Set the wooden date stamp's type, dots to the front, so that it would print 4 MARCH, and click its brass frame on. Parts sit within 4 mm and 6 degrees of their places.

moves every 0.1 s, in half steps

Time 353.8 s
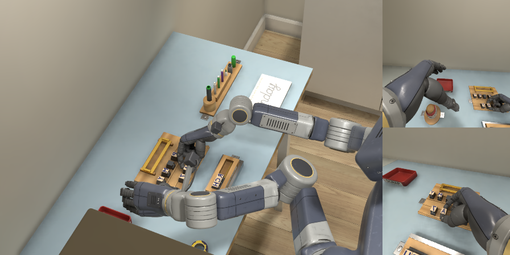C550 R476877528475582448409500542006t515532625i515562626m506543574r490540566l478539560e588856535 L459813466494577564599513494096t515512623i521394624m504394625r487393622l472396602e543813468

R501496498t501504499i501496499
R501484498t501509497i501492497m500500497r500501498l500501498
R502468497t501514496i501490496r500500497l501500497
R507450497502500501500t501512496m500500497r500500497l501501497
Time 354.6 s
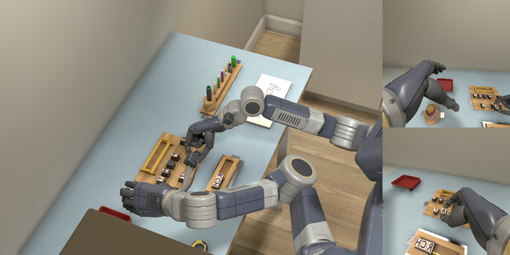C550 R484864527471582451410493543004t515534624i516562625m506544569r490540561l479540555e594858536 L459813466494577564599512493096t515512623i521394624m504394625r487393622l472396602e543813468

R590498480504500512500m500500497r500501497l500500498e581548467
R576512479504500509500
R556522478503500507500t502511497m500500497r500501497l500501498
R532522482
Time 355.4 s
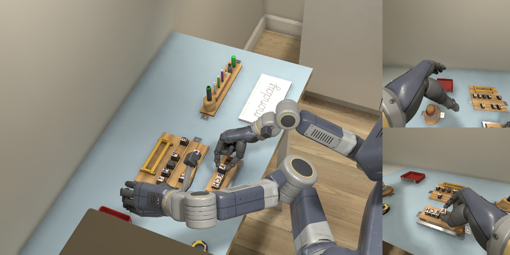C550 R502868522464581454411484542005t516533624i516561626m507545564r490542556l478541551e611871523 L459813466494577564599513493096t515512623i521394624m504394625r487393622l472396602e543813468

hold
R500506496500498500500
R500514493500496500500
R505512491500496500500
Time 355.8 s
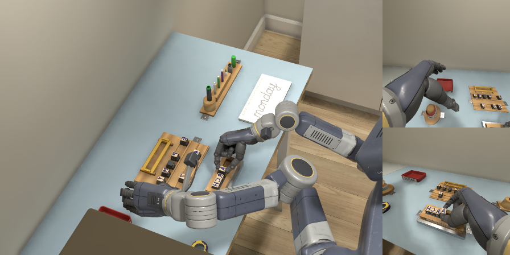C550 R502870521465581453410484541005t516533624i516561626m507545564r490542556l478541551e611871522 L459813466494577564599513494096t515512623i521394624m504394625r487393622l472396602e543813468

R510504492501498498500
R503502495498500492500
R496506500494500487500
R491508499493500481500
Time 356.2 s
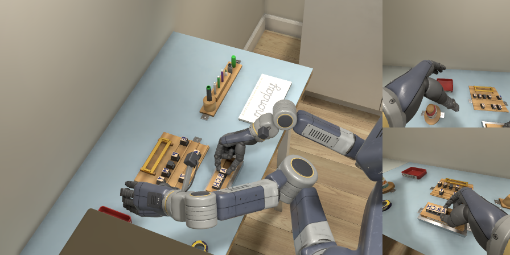C550 R502872521471582450409492541005t516533624i516562626m507545564r490542556l478541551e610870524 L459813466494577564599513494096t515512623i521394624m504394625r487393622l472396602e543813468

R489508498493500481500
R492504498495500490500
hold
hold
hold
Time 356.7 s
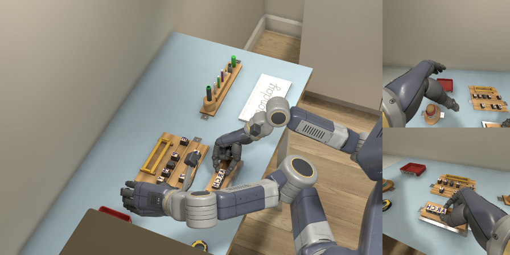C550 R501873521476582448409500541005t516533624i516561626m507545564r490542556l478541551e607867528 L459813466494577564599513493096t515512623i521394624m504394625r487393622l472396602e543813468

Rt501509497i501491497m500500499r499501500
R500500496497500501500t500503499i500497499r500501500
Rt500499500i500501500m500500501r500499500
R499498497t500498500i500502500m500500501r500499500
R499496497t500497500i500503500
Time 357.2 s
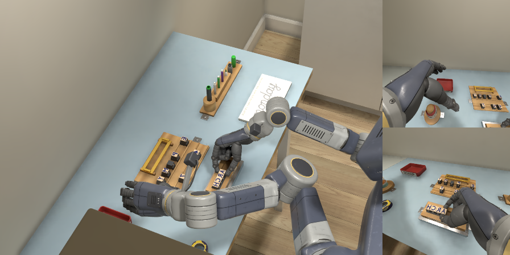C550 R501873520476581446409500541008t516531624i516563626m507545564r490542556l478541551e607867528 L459813466494577563599513493096t515512623i521394624m504394625r487393622l472396602e543813468

R499490497t501496500i500504500
R501476498t500496500i500505500m500500503r500499502l500499503e497486517
R498466499i500503500m500499507r500499506
R484468504t499498500m500500506r500499505l501498506
